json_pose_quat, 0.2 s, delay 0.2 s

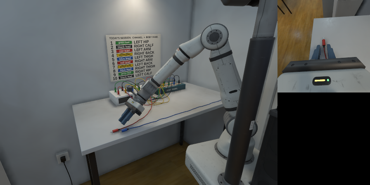R 268 508 49, -22 73 -65, 96 28 0, 23. Base. Camera -399 573 427, 92 -22 -32, -24 -97 -4
{"arm": {"position": [0.268, 0.508, 0.049], "rotation": [0.337, -0.543, -0.727, -0.253], "gripper": 0.023}, "base": [0.000, 0.000, 0.000]}

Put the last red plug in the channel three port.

{"arm": {"position": [0.260, 0.535, 0.027]}, "base": [0.000, 0.000, -0.001]}
